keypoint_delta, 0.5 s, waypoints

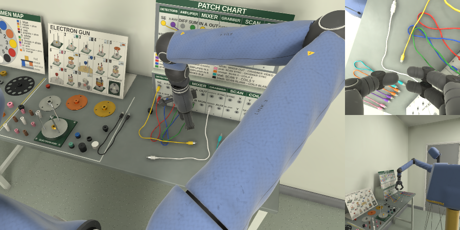R 57 833 696, 17 99 3, -19 0 98, 14, tips 0 -19 159, 15 18 160, -15 18 160. Base. Camera 1843, 0 75 66, 100 0 0

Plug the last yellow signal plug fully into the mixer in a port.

R517501515493499484512499494t500500500i500500500m500500500 B500500501
